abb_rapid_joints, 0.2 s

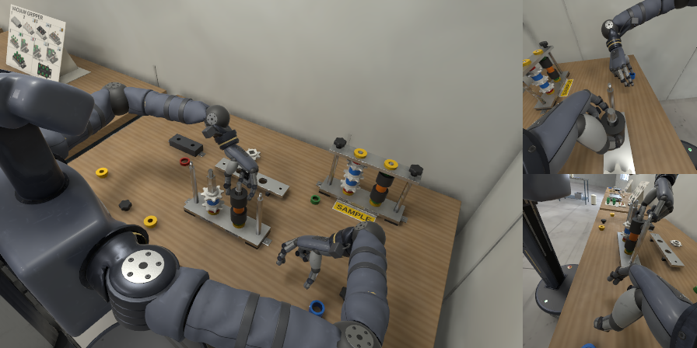R joints 82 70 -98 90 133 -82 -62, 397 -321 76, -47 7 -88, 13 99 1, 76, tips 15 1 124, 23 92 126, 6 92 125, -10 40 66, -21 40 59. L joints 85 24 -88 93 113 -53 3, 453 -77 154, -45 -18 -87, -40 91 2, 30, tips 15 -16 124, 15 -77 125, 7 -45 63, -10 -43 56, -22 -42 51. Torso joints 644. Camera -29 -520 849, 58 44 -69, 64 -77 4
T_ROB_R: MoveAbsJ [81.7,69.6,-97.5,89.8,133.3,-82.1,-61.8], vmax, fine, tool0;
T_ROB_R: g_MoveTo 75.7;
T_ROB_R: Set_thumb [15.2,1.3,124.4];
T_ROB_R: Set_index [23.5,91.6,125.8];
T_ROB_R: Set_middle [6.2,92.4,125.3];
T_ROB_R: Set_ring [-9.7,40.2,65.9];
T_ROB_R: Set_little [-21.0,39.6,59.2];
T_ROB_L: MoveAbsJ [85.3,24.0,-88.3,92.6,113.0,-52.7,3.3], vmax, fine, tool0;
T_ROB_L: g_MoveTo 29.8;
T_ROB_L: Set_thumb [15.3,-16.3,124.5];
T_ROB_L: Set_index [15.0,-77.4,125.3];
T_ROB_L: Set_middle [6.5,-44.7,62.6];
T_ROB_L: Set_ring [-10.0,-42.9,55.8];
T_ROB_L: Set_little [-21.8,-41.7,50.8];
Set_torso [644.4];

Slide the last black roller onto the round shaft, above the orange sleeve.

T_ROB_R: MoveAbsJ [80.1,72.0,-96.6,84.5,132.8,-87.5,-68.2], vmax, fine, tool0;
T_ROB_R: g_MoveTo 70.8;
T_ROB_R: Set_thumb [15.2,5.3,124.4];
T_ROB_R: Set_index [23.5,88.6,125.8];
T_ROB_R: Set_middle [6.2,88.4,125.3];
T_ROB_R: Set_ring [-9.8,40.1,65.4];
T_ROB_R: Set_little [-20.8,39.6,59.2];
T_ROB_L: MoveAbsJ [86.2,24.0,-87.5,92.5,113.6,-53.7,3.7], vmax, fine, tool0;
T_ROB_L: g_MoveTo 34.6;
T_ROB_L: Set_thumb [15.3,-12.3,124.5];
T_ROB_L: Set_index [15.0,-81.4,125.3];
T_ROB_L: Set_middle [6.6,-44.2,63.2];
T_ROB_L: Set_ring [-10.1,-43.2,55.7];
T_ROB_L: Set_little [-21.1,-40.9,51.4];
